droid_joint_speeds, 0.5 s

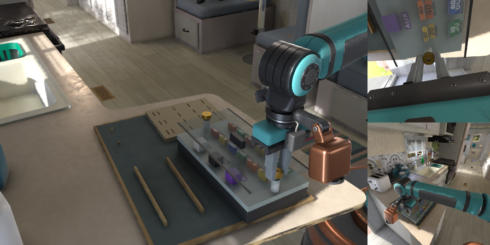R joints 8 11 81 0 88 -84, 759 -100 108, 0 0 -100, -97 25 0, 24. Camera 1342 208 608, -61 -60 -51, -69 73 -3

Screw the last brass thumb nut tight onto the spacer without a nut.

[0.00, 0.00, 0.00, -0.01, -0.01, 2.09, 1.00]
